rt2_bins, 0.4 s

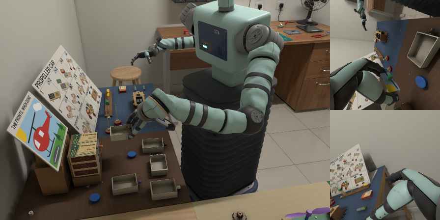R 244 -422 91, 55 78 -30, 80 -59 -5, 81, tips 13 -10 103, 18 89 104, 3 90 105. L 570 156 102, 53 -20 -82, 36 93 0, 47, tips 13 -11 105, 18 -70 105, 4 -70 105. Base. Camera 843 856 637, -43 -74 -52, -86 51 -1

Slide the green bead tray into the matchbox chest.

0 128 128 128 128 128 128 0 128 128 128 128 128 128 128 128 128 154 181 132 128 128 129 153 128 128 128 128 128 128 128 128 128 128 128 128
